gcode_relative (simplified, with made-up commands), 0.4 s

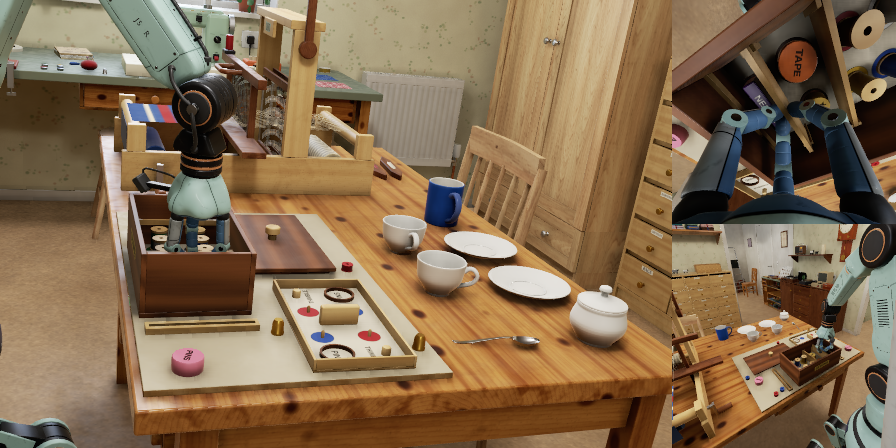R 304 -151 72, 2 7 -100, 93 37 5, 2, tips 0 -8 145, 11 6 146, -6 2 143. Base. Camera -51 -1200 524, 47 83 -31, 88 -45 12

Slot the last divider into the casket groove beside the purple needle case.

G91 G1 X-0.6 Y-0.4 Z-9.6 A0.0 B0.0 C0.0 S0.0
